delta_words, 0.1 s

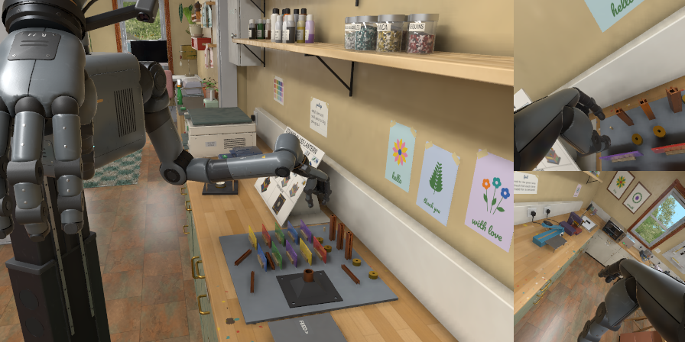R -161 130 333, -1 100 0, 19 0 -98, 96, tips 17 -13 122, 29 106 123, 6 107 125, -18 107 121. L 191 521 1219, 3 100 2, -85 3 -52, 17, tips 16 -23 124, 26 -69 125, 6 -44 75, -13 -40 67. Base. Camera 660, 0 32 95, 100 0 0

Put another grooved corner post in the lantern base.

R right 0t500500500 L right 39 down 6 near 8 tipaway 0 open 1t500500500i500500500m500500500 B500500500
